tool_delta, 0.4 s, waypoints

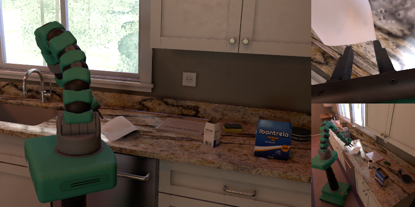R -295 552 1724, 38 76 52, -75 59 -31, 36. Camera 619, 1 26 97, 100 -3 0

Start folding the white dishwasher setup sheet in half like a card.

R530468468469505506500
